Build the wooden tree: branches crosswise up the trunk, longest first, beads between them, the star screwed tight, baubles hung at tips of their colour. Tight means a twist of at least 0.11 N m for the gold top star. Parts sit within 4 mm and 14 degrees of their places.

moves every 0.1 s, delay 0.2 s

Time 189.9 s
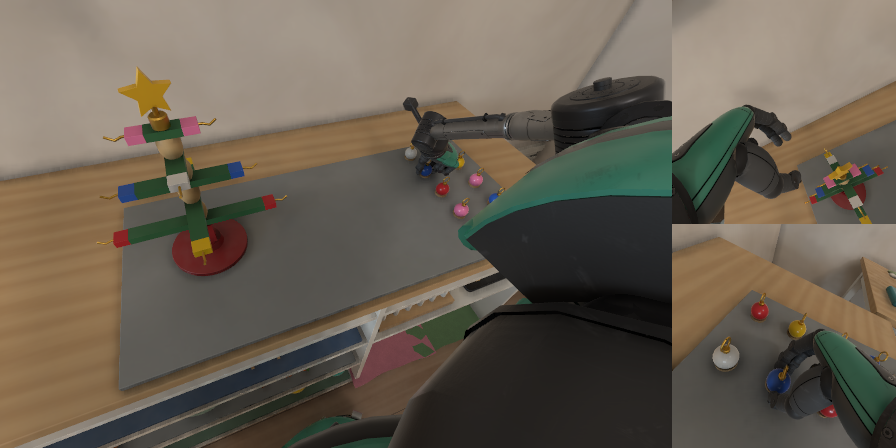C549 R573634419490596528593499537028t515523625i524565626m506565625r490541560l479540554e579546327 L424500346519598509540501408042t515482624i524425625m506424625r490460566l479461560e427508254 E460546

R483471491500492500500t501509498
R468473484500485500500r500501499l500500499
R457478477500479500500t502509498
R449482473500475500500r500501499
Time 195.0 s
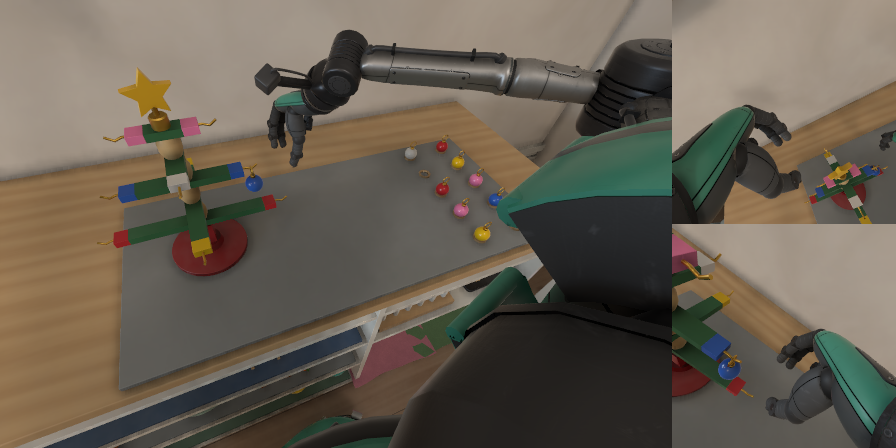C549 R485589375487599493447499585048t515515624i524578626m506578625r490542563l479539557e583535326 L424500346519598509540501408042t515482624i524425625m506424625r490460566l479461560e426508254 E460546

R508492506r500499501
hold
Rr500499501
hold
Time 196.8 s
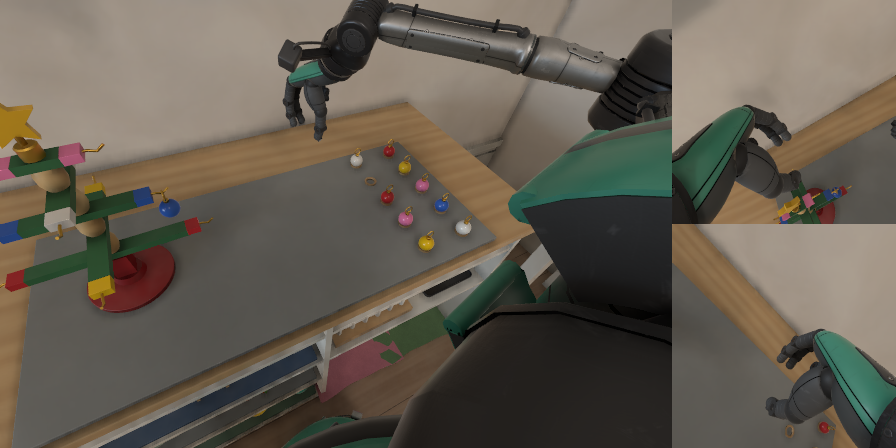C549 R493582381500600500437500578048t515515624i524578626m506578625r490540566l478539559e585533326 L424500346519598509540501408042t515482624i524425625m506424625r490460566l479461560e427508255 E460546

B490447477
B490448477
B490448477
B490449477
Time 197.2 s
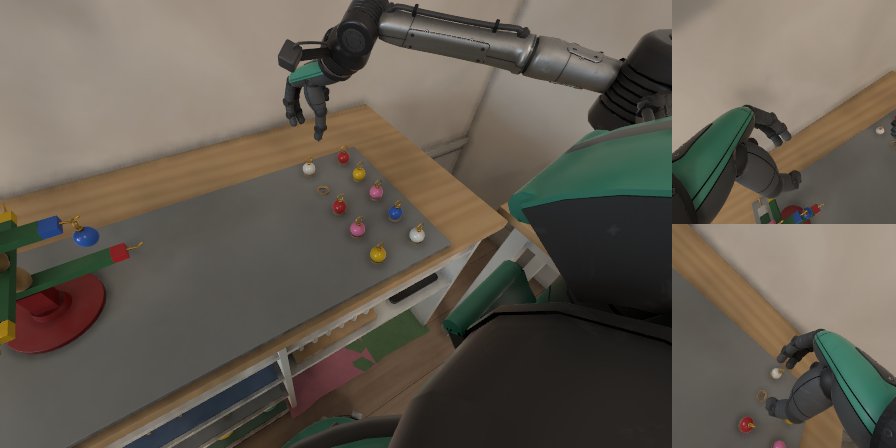C549 R493582381500600500437500578048t515515624i524578626m506578625r490540566l478539559e584533325 L424500346519598509540501408042t515482624i524425625m506424625r490460566l479461560e427508254 E460546

B490450478
B491453479
B492456481
B493459482
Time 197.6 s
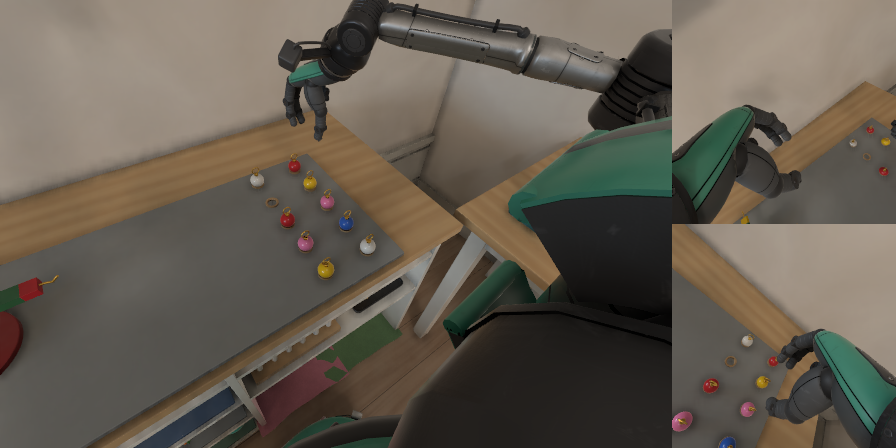C549 R493582381500600500437500578048t515515624i524578626m506578625r490540566l478539559e584533325 L424500346519598509540501408042t515482624i524425625m506424625r490460566l479461560e426508254 E460546

R498499499 B493462484
B494467486
B495472488
B496478490
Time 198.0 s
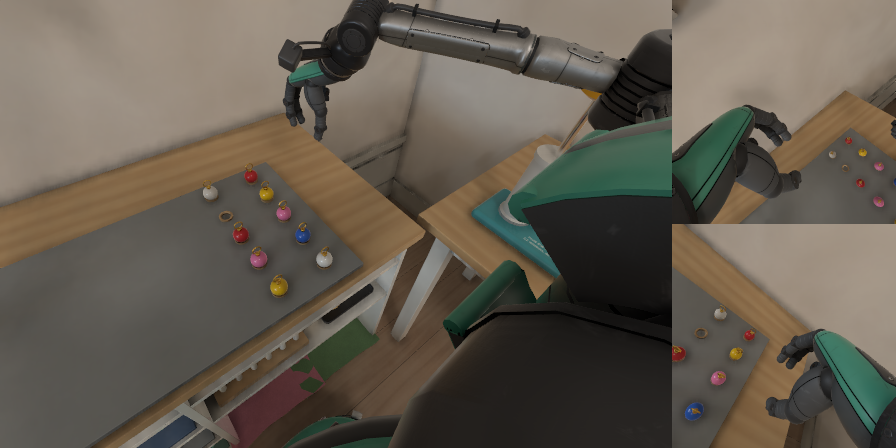C549 R493582381500600500437500578048t515515624i524578626m506578625r490540566l478539559e584533325 L424500346519598509540501408042t515482624i524425625m506424625r490460566l479461560e426508254 E460546

B497483492
B498488494
B499494497
hold
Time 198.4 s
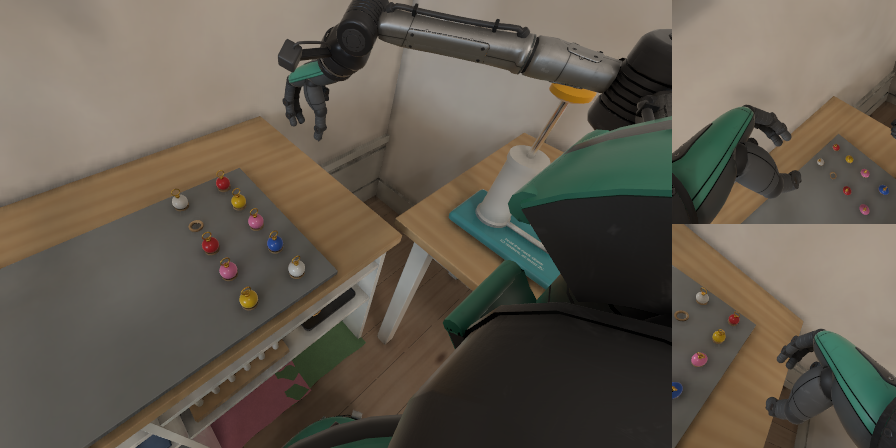C549 R492582381500600500437500578048t515515624i524578626m506578625r490540566l478539559e584533325 L424500346519598509540501408042t515482624i524425625m506424625r490460566l479461560e426508254 E460546

hold
hold
hold
hold
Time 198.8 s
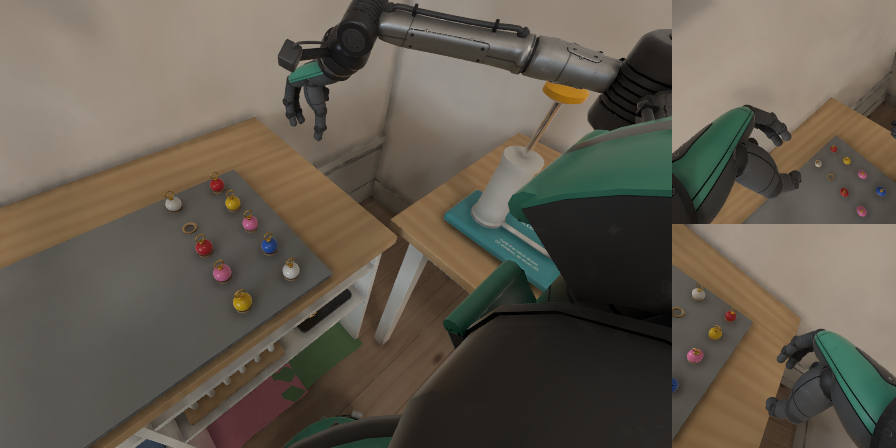C549 R493582381500600500437500578048t515515624i524578626m506578625r490540566l478539559e584533325 L424500346519598509540501408042t515482624i524425625m506424625r490460566l479461560e427508254 E460546

R501501500 L501501500
R500507500e500511501 L499507500e500510504
R499516500e499525501 L498516501e501521507
R499525500e499535502 L499525502499500499500e500531510
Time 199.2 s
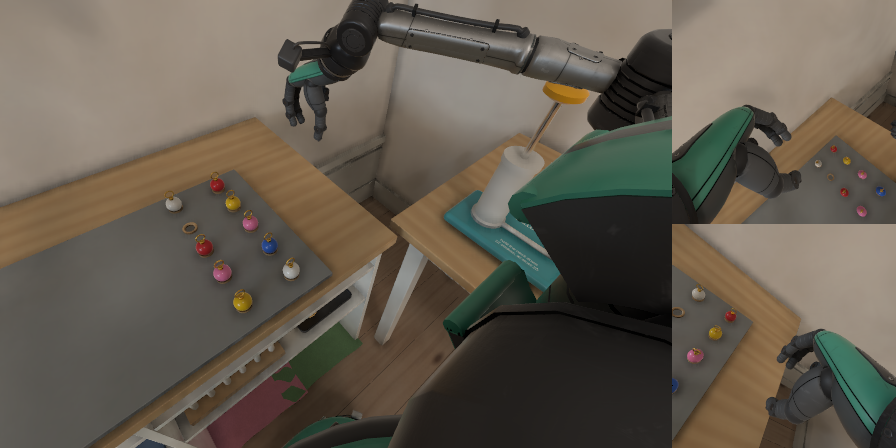C549 R493582381500600500437500578048t515515624i524578626m506578625r490540566l478539559e584533325 L424500346519598509540501408042t515482624i524425625m506424625r490460566l479461560e426508254 E460546

R500526501499500500500e500534502 L499527502e498535510
R501526501e500531501 L500526501e497536510
R500522500e501528501 L501521499e498531509
R500514499e501525501 L502513497e500523508
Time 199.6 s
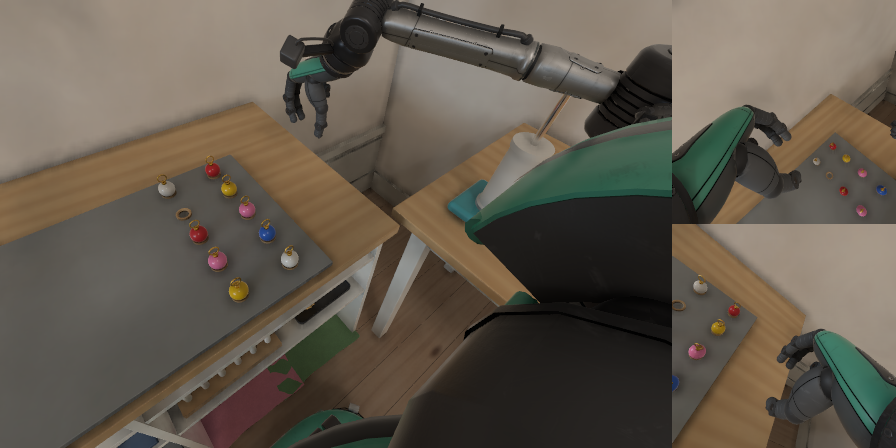C551 R495582378501600499437501578048t515515624i524578626m506578625r490540566l478539559e587537323 L426501344520598509540500408042t515482624i524425625m506424625r490460566l479461560e428512256 E460546

R501504498501500501500e501517500 L502504496500500501500e502513504
Le502503501
R501497500
hold
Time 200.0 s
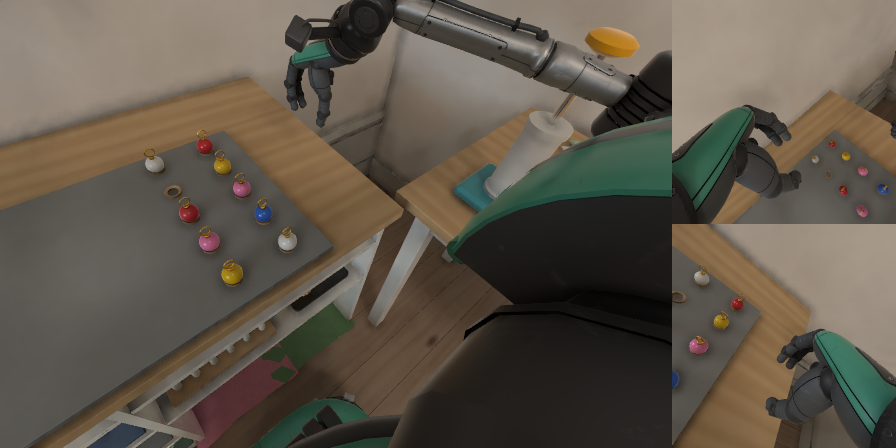C552 R498579375500600499437501578048t515515624i524578626m506578625r490540566l478539559e590538320 L429498340520598509540500408042t515482624i524425625m506424625r490460566l479461560e430512256 E460546

hold
hold
E513497
E539489
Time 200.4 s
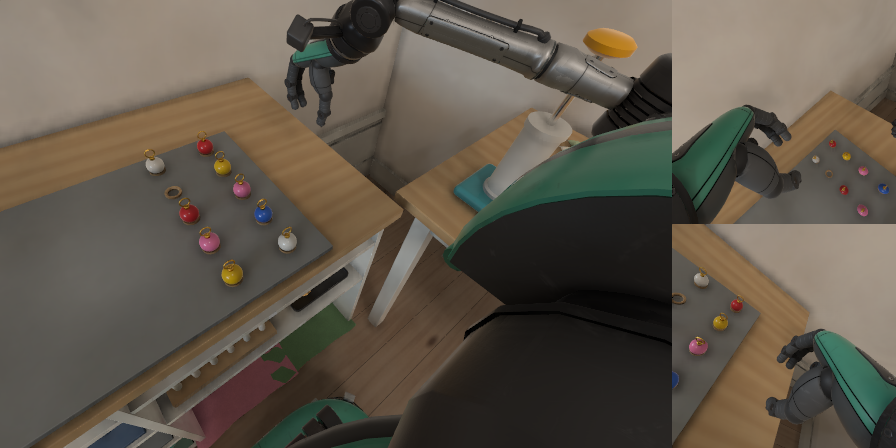C552 R498579376500600500437500578048t515515624i524578626m506578625r490540566l478539559e589538321 L429498340519598509540501408042t515482624i524425625m506424625r490460566l479461560e430513256 E460546

E573479
E606469
E628462
L500500500 E637460
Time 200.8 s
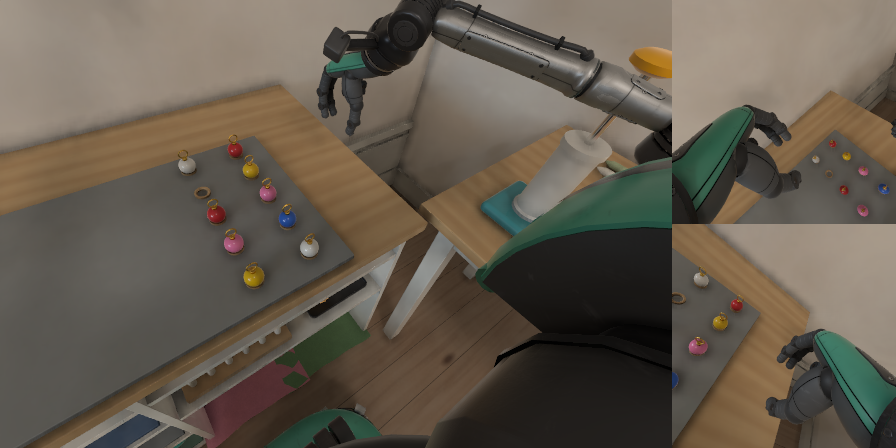C551 R517580374500600500448500585048t515515624i524578626m506578625r490540566l478539559e601538308 L444498348520598506527500404042t515482624i524425625m506424625r490460566l479461560e434513265 E467544

E630462
E609468
E575478
hold
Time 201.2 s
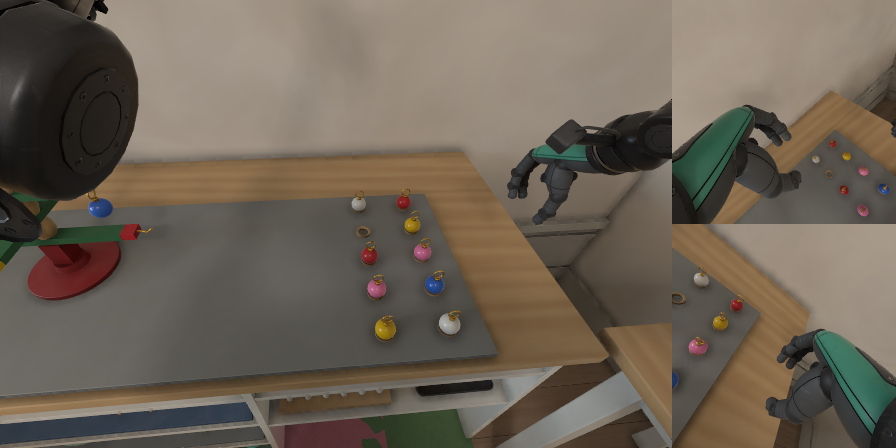C543 R591583342500600500501500600048t515515624i524578626m506578625r490540566l478539559e627541241 L515501358520598495473500404042t515482624i524425625m506424625r490460566l479461560e463516292 E499534

hold
hold
hold
hold
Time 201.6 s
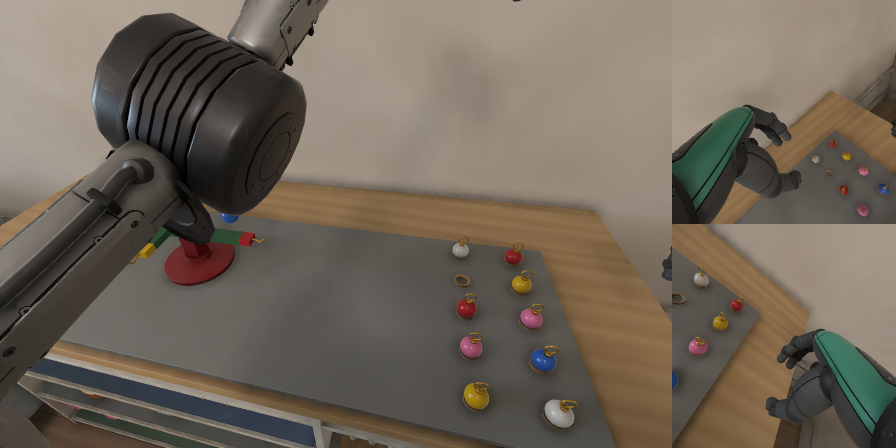C538 R617584315500600500526500597048t515515624i524578626m506578625r490540566l478539559e627543208 L548503350518598490450500414042t515482624i524425625m506424625r490460566l479461560e481518299 E514530

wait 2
L500509496500503499500t500503500i500497500m500497500
L499520491500507499500e491525512
L499536485499513500500m500498500e479536517
L499548479499517500500e471542518
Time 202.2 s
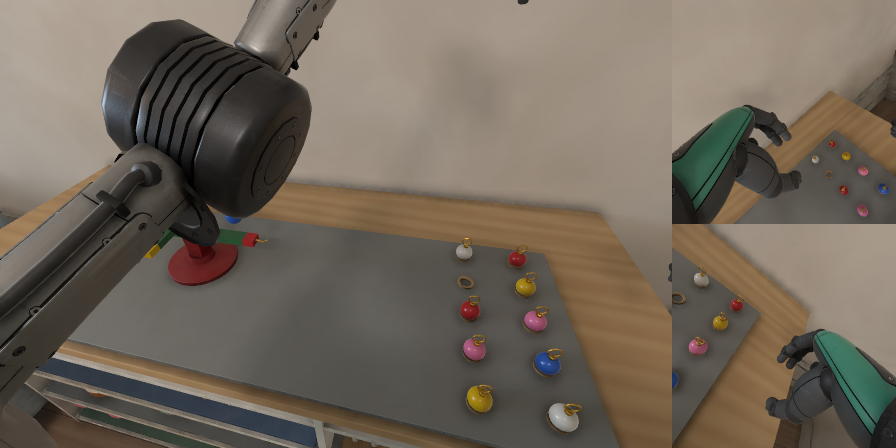C538 R617585315500600500526500597048t515515624i524578626m506578625r490540566l478539559e627543208 L549504349519598489448501415044t515482624i524424625m506423625r490460566l479461560e481520300 E514530

L500556475498520500500e466544515
L500559473498521500500e462537512
L500560473498521500500e460530509
L500560472497521500500e465528505
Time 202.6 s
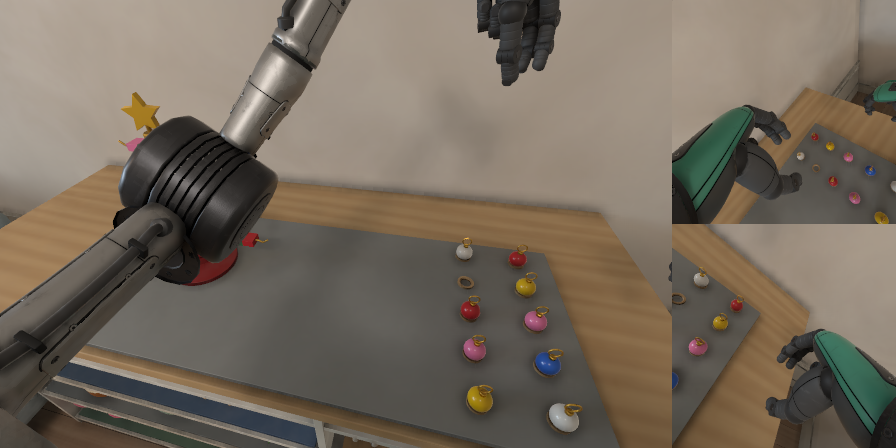C538 R617584314500600500526500597048t515515624i524578626m506578625r490540566l478539559e627543208 L549523340516598485430501429048t515484624i524422625m506421625r490460566l479461560e470537306 E514530

L500561473497521499500e476534499
L500560473497521499500
L500559473497521500500
L500560473498521500500
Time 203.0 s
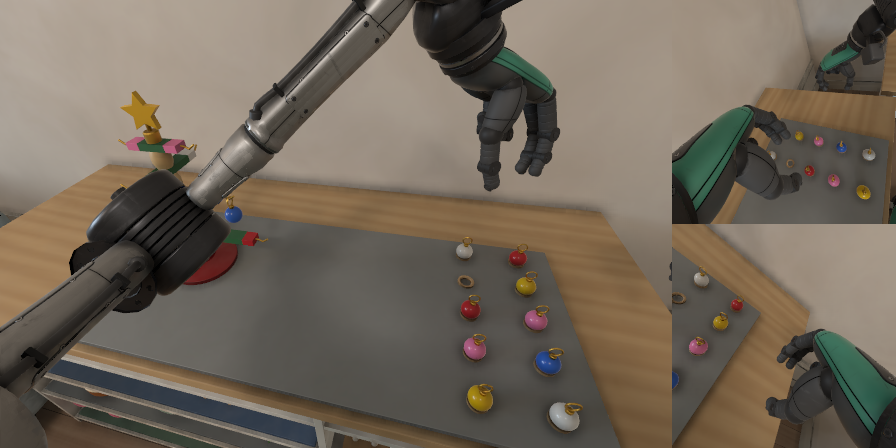C538 R617584314500600500526500597048t515515624i524578626m506578625r490540566l478539559e627543208 L549549328510597479411499454048t515484624i524422625m506421625r490460566l479461560e456550308 E514530

L501559473498521499500
L500559473498520499500
L500559473498520500500
L501558473498520500500
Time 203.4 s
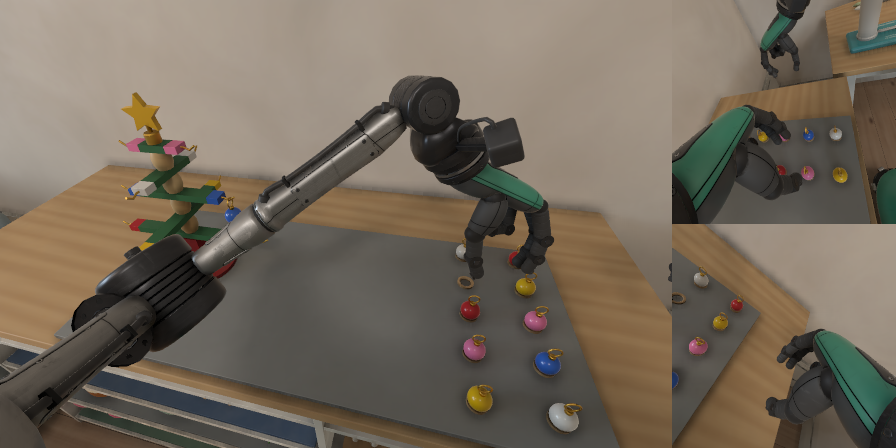C538 R617585314500600500526500597048t515515624i524578626m506578625r490540566l478539559e627543208 L548575316503596474401498483048t515484624i524422625m506421625r490460566l479461560e452566304 E514530

L501556475499518500500
L500551479499516499500
L500537486499511499500
L500523493500505500500
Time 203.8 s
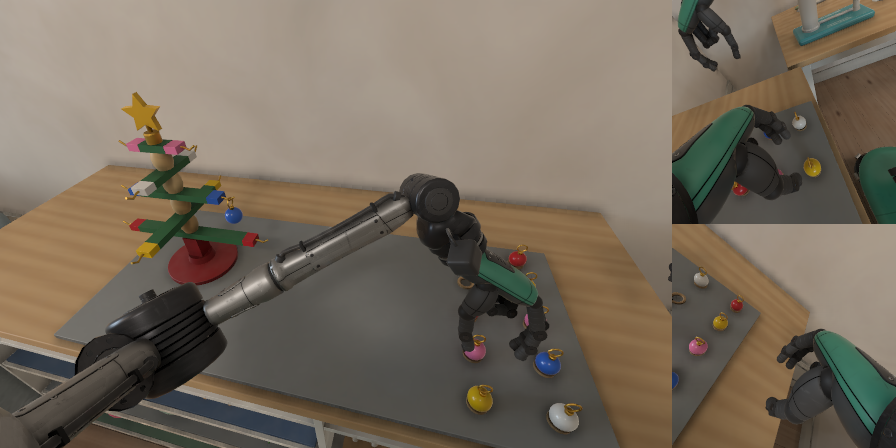C538 R617585314500600500526500597048t515515624i524578626m506578625r490540566l478539559e627543208 L548600305495596472401499512048t515484624i524422625m506421625r490460566l479461560e452578297 E514530

L500511497
L500503499500500500500
hold
hold
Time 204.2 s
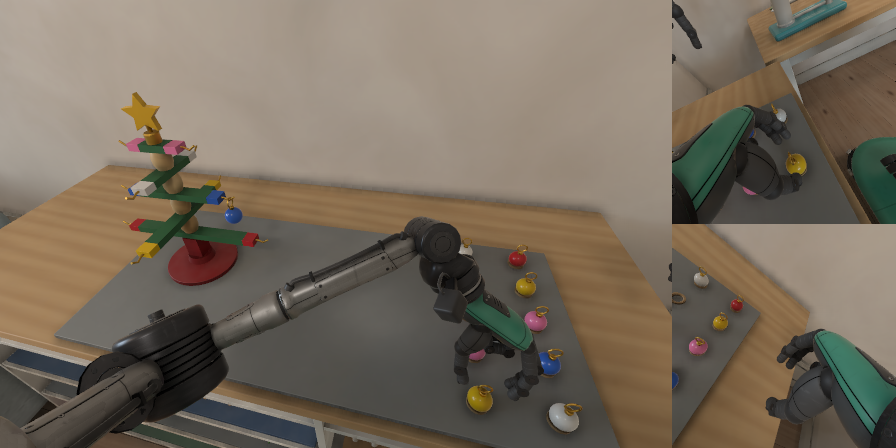C538 R617585314500600500526500597048t515515624i524578626m506578625r490540566l478539559e627543208 L548612300493596472403499523048t515484624i524422625m506421625r490460566l479461560e452582294 E514530

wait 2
L500504500
L500510500t500497500i500503500m500503500
L500518500500499500500t500494500i500505500m500505500
L500523500i500505500m500505500
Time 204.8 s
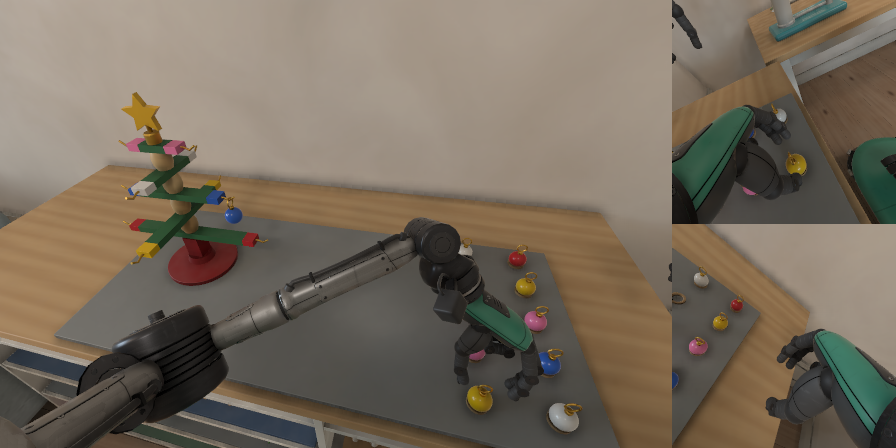C538 R617585314500600500526500597048t515515624i524578626m506578625r490540566l478539559e627543208 L548612301493596472403499523048t515484624i524422625m506421625r490460566l479461560e452582294 E514530

L500521500t500496500i500505500m500505500
L500514500t500496500i500505500m500505500e499502499
L500507500t500496500i500505500m500505500
Lt500496500i500505500m500505500
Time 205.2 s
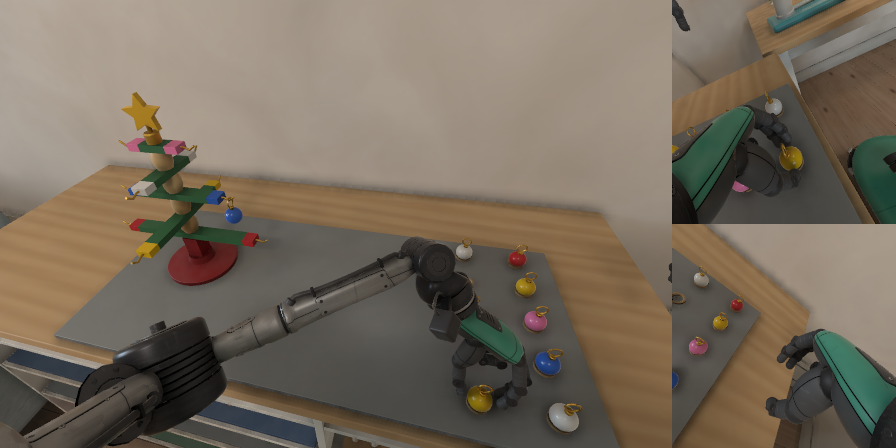C538 R617585314500600500526500597048t515515624i524578626m506578625r490540566l478539559e627543208 L549621301493596471402499522036t515479624i524428625m506427625r490460566l479461560e452584292 E514530

Lt500496500i500505500m500505500
Lt500499500i500501500m500501500
Lt500494498i499502499m500501499r500500499l500500499
Lt501491498i499503499m500502499r500500497l500500497
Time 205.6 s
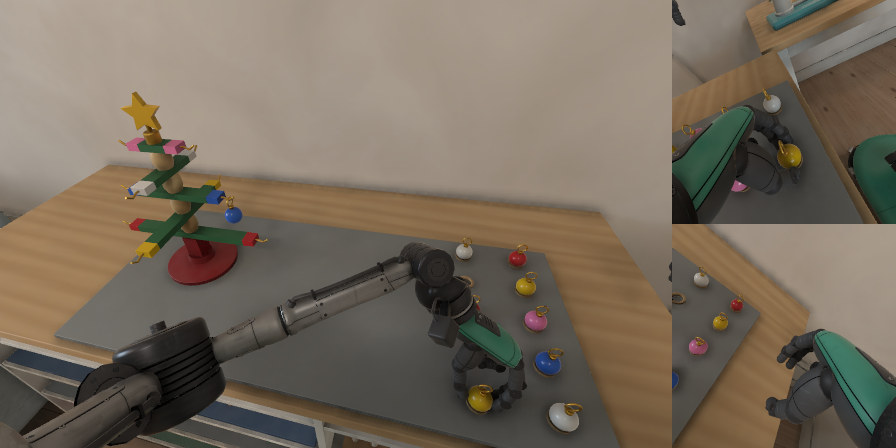C538 R617584314500600500526500597048t515515624i524578626m506578625r490540566l478539559e627543208 L549622301493596471402500522029t515476625i524433626m506433626r490460566l479461560e452584292 E514530

Ll501500497
Li500505499m500504499r500500497
Lr500500497l501499497
hold
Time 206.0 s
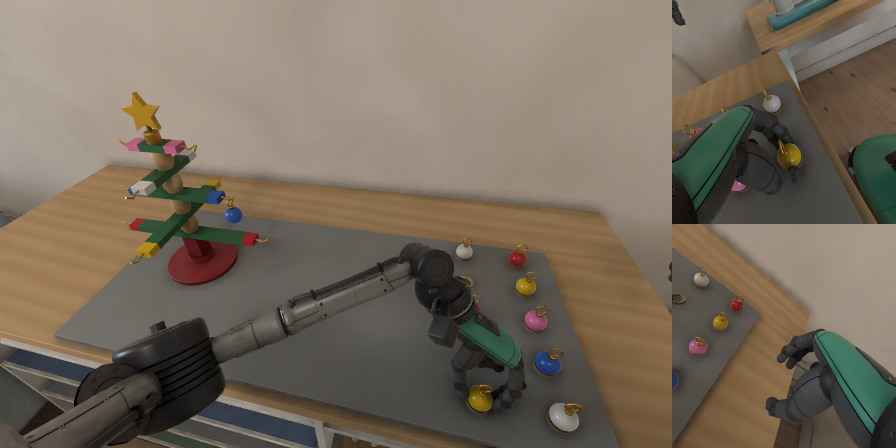C538 R617584314500600500526500597048t515515624i524578626m506578625r490540566l478539559e627543208 L549622301493596471402499522028t515475624i524433625m507432625r490460564l479461557e452584292 E514530

Lr500500497l500500498
Lt500492498r500500497l500500498
L500499500
L500493500
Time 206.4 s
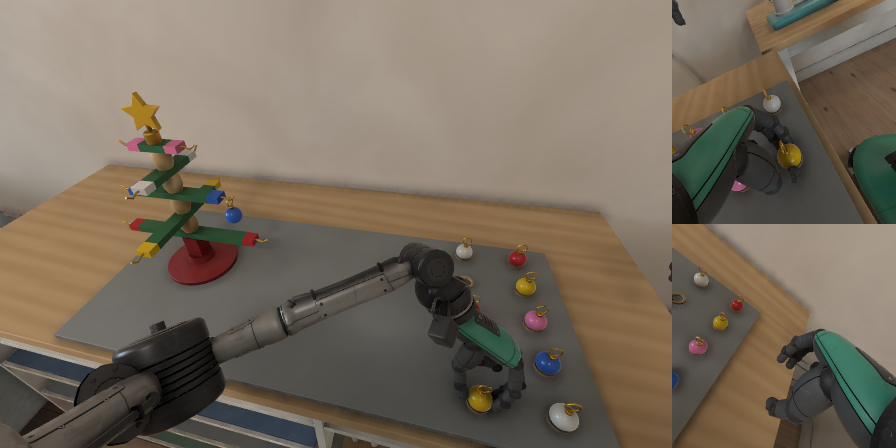C538 R617584314500600500526500597048t515515624i524578626m506578625r490540566l478539559e627543208 L549622301493596471402499522027t515475624i524433625m507433625r491460560l479460554e452584292 E514530

L499486501t501492499r499499499l500499499
L495479507500496500500
L489476515500491500500
L478483528499485500500r500498499l500499499
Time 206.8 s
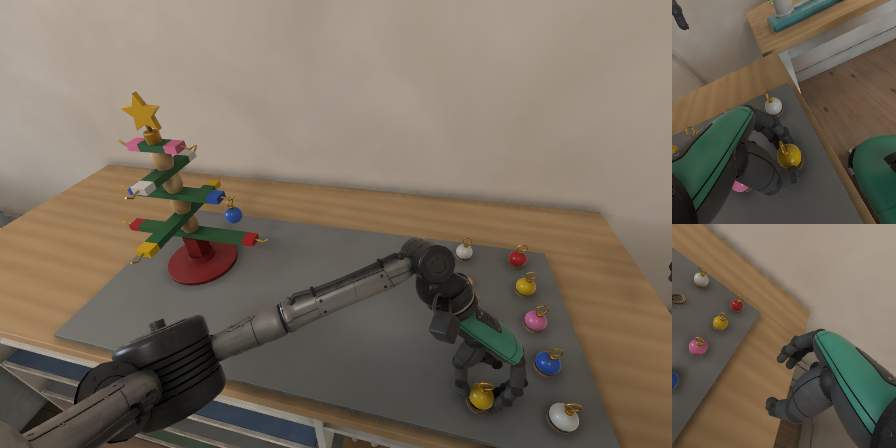C538 R617584314500600500526500597048t515515624i524578626m506578625r490540566l478539559e627543208 L548620301493596471402499522027t515475624i524433625m507433625r490460558l479460553e452584293 E514530

L469490538499479500500
L461492538500475500500
L456490532501474500500
L450485522500473500500
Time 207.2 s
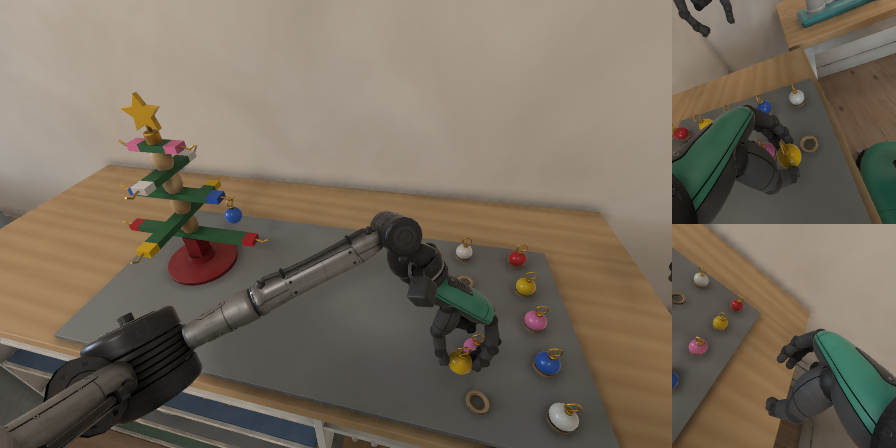C538 R617584314500600500526500597048t515515624i524578626m506578625r490540566l478539559e627543208 L540612312499595470400499500027t515475625i524433625m507433625r490458557l478459552e442582294 E514530

L445479513500473500500
L443477508500473501500e441486481
L442476506500473501500
L441476506500472500500
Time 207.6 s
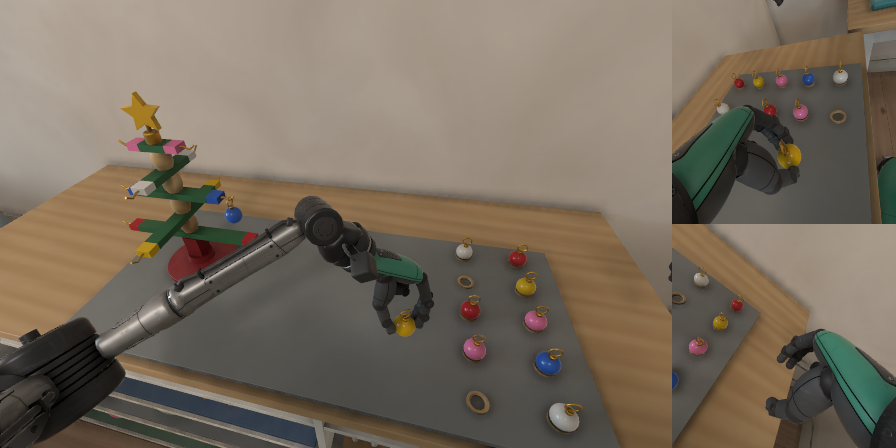C538 R617584314500600500526500597048t515515624i524578626m506578625r490540566l478539559e627543208 L519606322511596473408500461027t515475625i524433625m507433625r490458557l478458551e420581289 E514530

L441476506500472500500
L441476506499472501500
L443476506499473500500
L450479506499476500500
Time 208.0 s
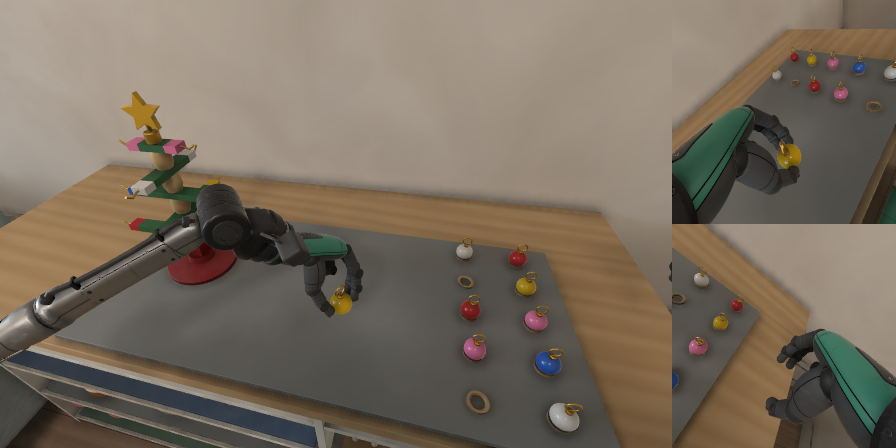C538 R617584314500600500526500597048t515515624i524578626m506578625r490540566l478539559e627543208 L495596325521596481432500427027t515475625i524433625m507433625r490458557l478458551e396570277 E514530

L457482505499480501500
L462483504500482501500
L461482504500481501500e490410471
L457480504500479500500e500421465
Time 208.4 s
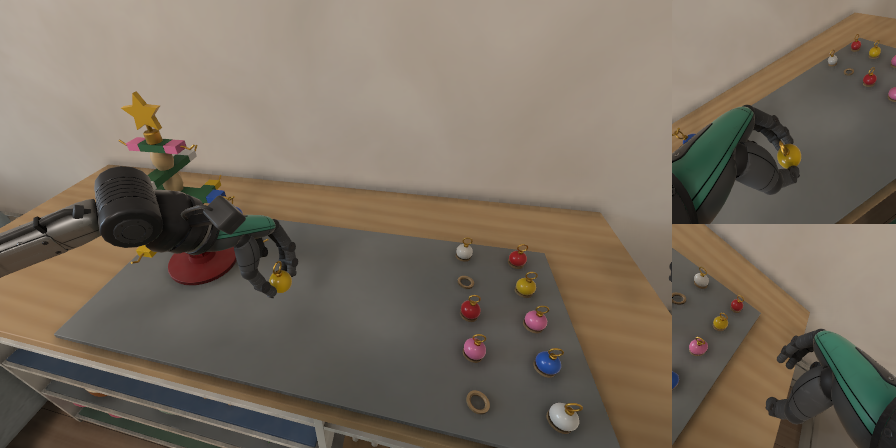C538 R617584314500600500526500597048t515515624i524578626m506578625r490540566l478539559e627543208 L474586328526596489462500407027t515475625i524433625m507433625r490458557l478458551e379547265 E514530

L450478506500476500500
L445477506500474500500
L443476507500473500500
L442476506500473501500
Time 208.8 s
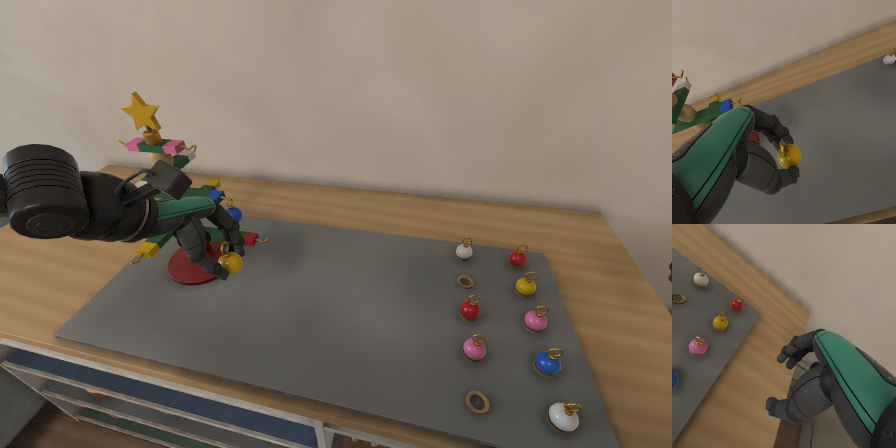C538 R617584314500600500526500597048t515515624i524578626m506578625r490540566l478539559e627543208 L455578330528596498493500400027t515475625i524433625m507433625r490458557l478458551e378514250 E514530

L443476506499472501500
L443475507499472501500
L446480507500472501500
L452487506500473501500
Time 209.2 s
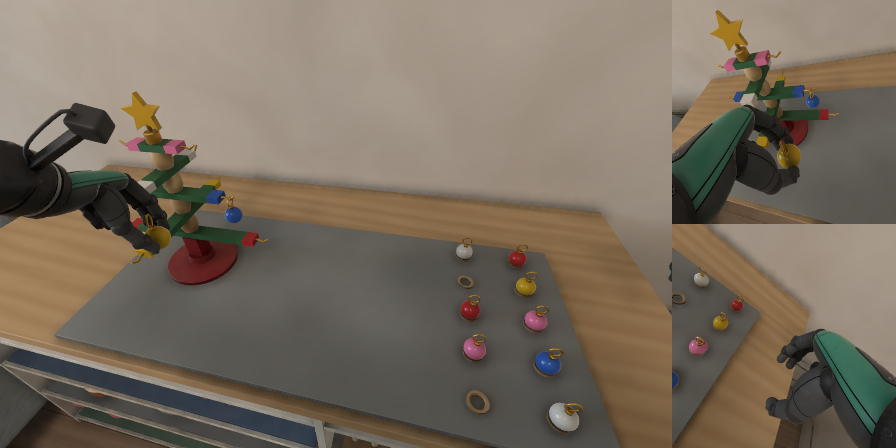C538 R617584314500600500526500597048t515515624i524578626m506578625r490540566l478539559e627543208 L431568333527596510534500406027t515475625i524433625m507433625r490458557l478458551e382501234 E514530

L464505505500473500500
L480528504499473500500
L493547502499473501500
L500558502500473501500t502491498i499504499
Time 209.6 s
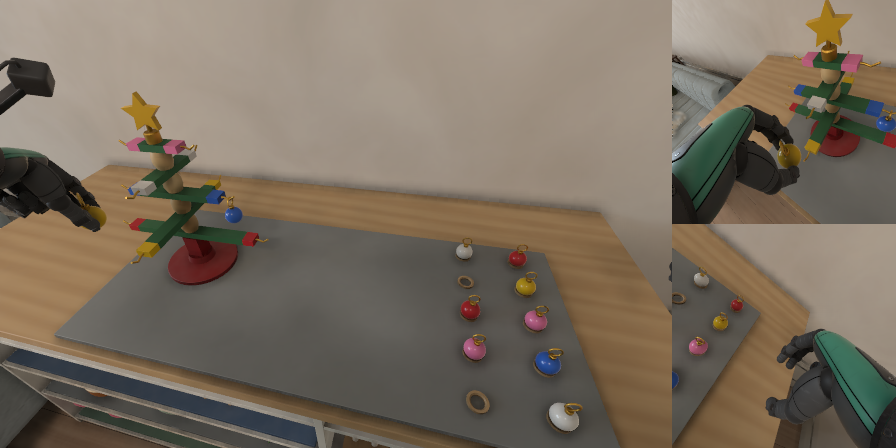C538 R617584314500600500526500597048t515515624i524578626m506578625r490540566l478539559e627543208 L410563336521596520568500427027t515475625i524433625m507433625r490458557l478458551e385497231 E514530

L503560503500474500500e488537554
L504556504500476500500
L504543505500482500500
L503526506500489500500
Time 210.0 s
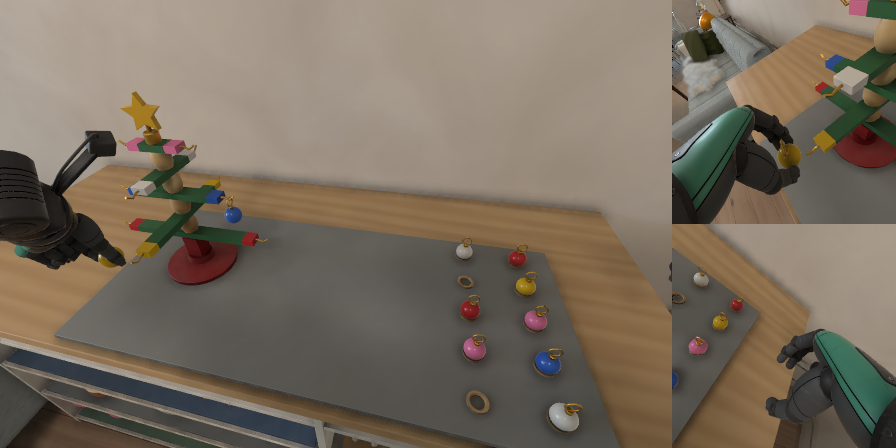C538 R617584314500600500526500597048t515515624i524578626m506578625r490540566l478539559e627543208 L408585337511596526591500459027t516475625i524433625m507433625r490458557l478458551e381505250 E514530

L501512504
hold
L501500500
hold
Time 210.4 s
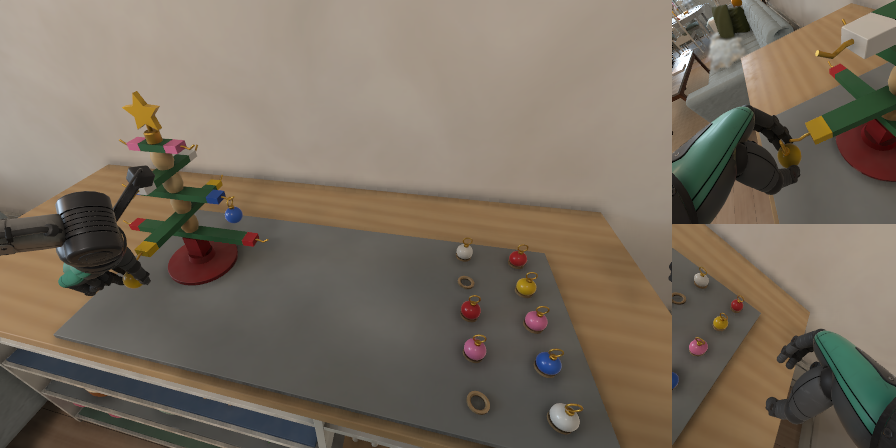C538 R617584314500600500526500597048t515515624i524578626m506578625r490540566l478539559e627543208 L409598339506596528597500476027t516475624i524433625m507433625r490458557l478458551e378523260 E514530

L500500500500499500500
Lt500492498
hold
L500500500
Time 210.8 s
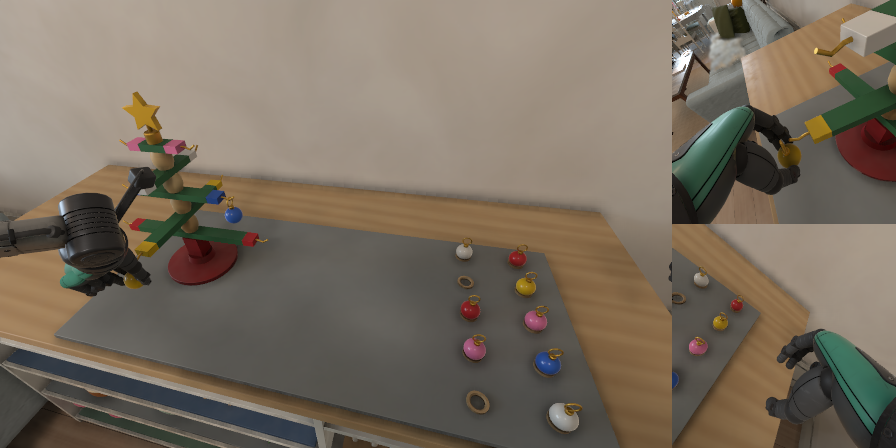C538 R617584314500600500526500597048t515515624i524578626m506578625r490540566l478539559e627543208 L409598339506596528597501477027t516475624i524433625m507433625r490458557l478458551e378524260 E514530

L499500501500501500500
L498500503
L497500504500501500500
L498501506500502500500
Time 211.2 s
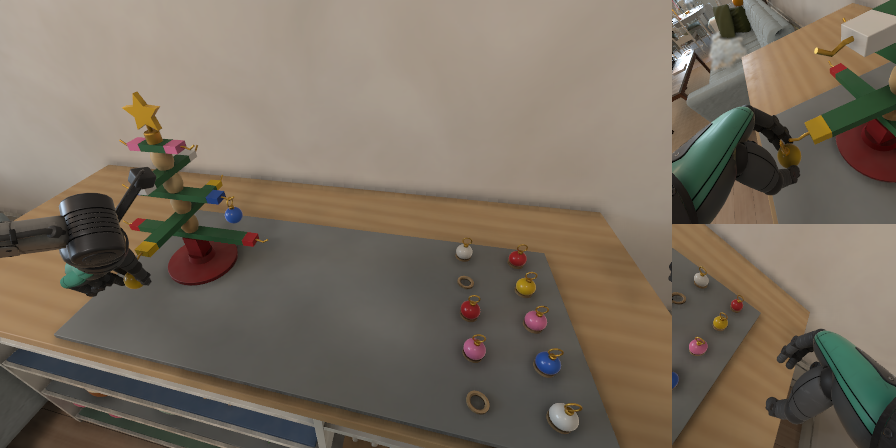C538 R617584314500600500526500597048t515515624i524578626m506578625r490540566l478539559e627543208 L409598340506596528597501476027t516475624i524433625m507433625r490458557l478458551e378524260 E514530

L500502509
L502503510
L503506509
L501507506
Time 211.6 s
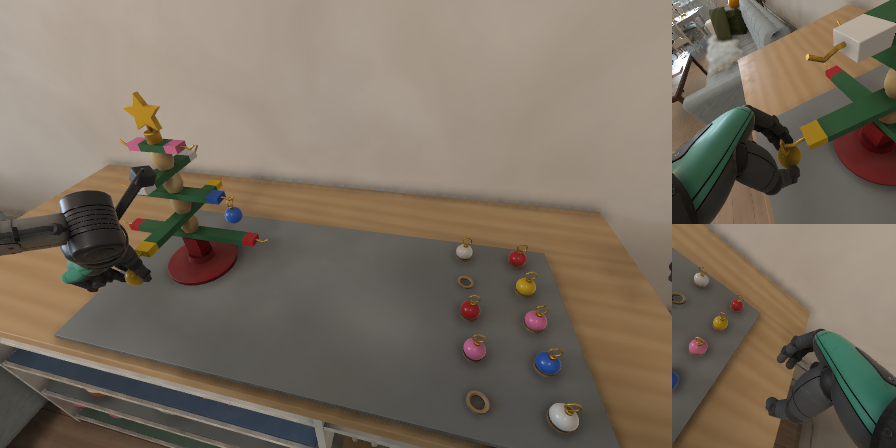C538 R617584314500600500526500597048t515515624i524578626m506578625r490540566l478539559e627543208 L408599343507596527597501474027t516475624i524433625m507433625r490458557l478458551e378527261 E514530

L501506503
L501503501
hold
L500500500501500500500
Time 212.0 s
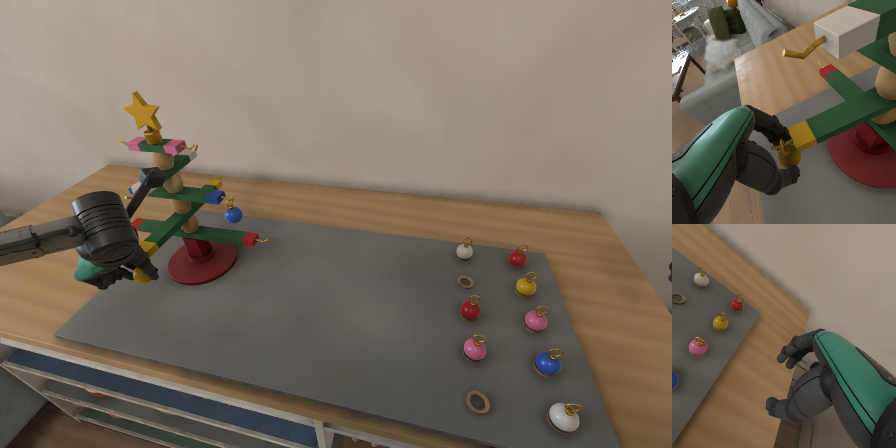C538 R617584314500600500526500597048t515515624i524578626m506578625r490540566l478539559e627543208 L409601345507596527597500474027t516475624i524433625m507433625r490458557l478458551e377538261 E514530

hold
hold
hold
Lt499492499
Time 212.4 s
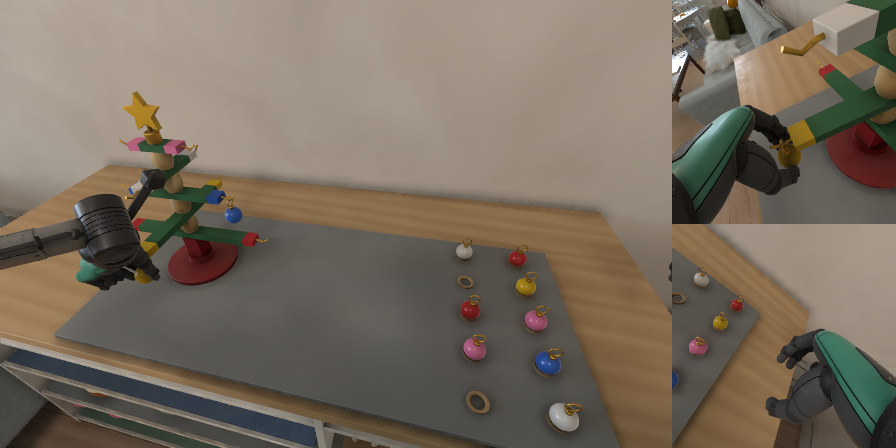C538 R617584314500600500526500597048t515515624i524578626m506578625r490540566l478539559e627543208 L409602345507596528597501474027t516475624i524433625m507433625r490458557l478458551e377538262 E514530

hold
hold
hold
hold
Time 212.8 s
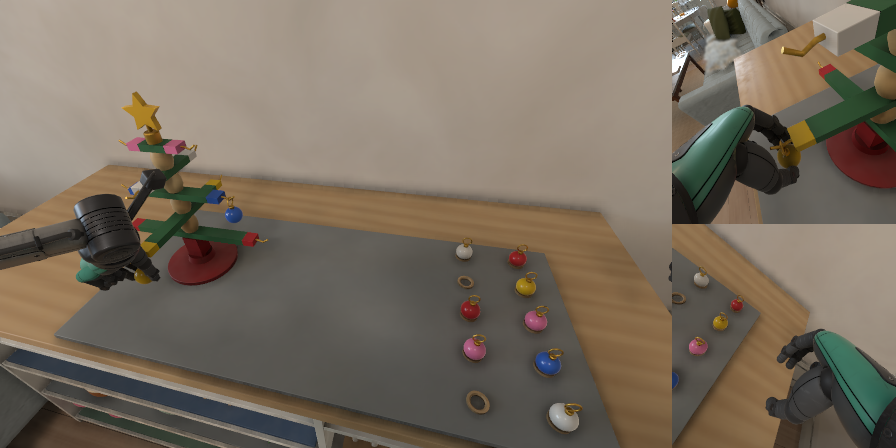C538 R617584314500600500526500597048t515515624i524578626m506578625r490540566l478539559e627543208 L409602345507596528597501474027t515475625i524433625m507433625r490458557l478458551e377538262 E514530

hold
L501500500
hold
Lt501493498i500503499
Lt500497500i500501500m500501500
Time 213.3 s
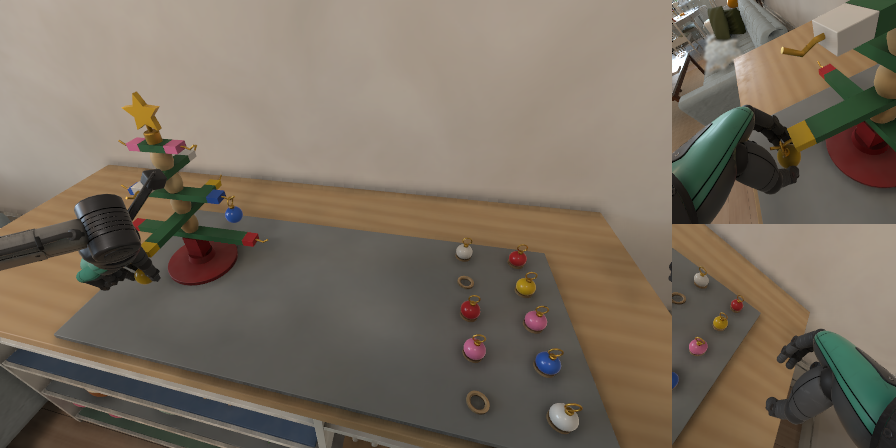C538 R617584314500600500526500597048t515515624i524578626m506578625r490540566l478539559e627543208 L410602345507596528597501474027t514475625i524433625m507433625r490458557l478458551e377539262 E514530

L500499500499500500500t500501500i500499500m500499500e501502500
Lt500501500i500499500m500499500e500500500
L500499500500500500500t500502500i500498500m500498500
L500498496t500502500i500497500m500497500e499490499
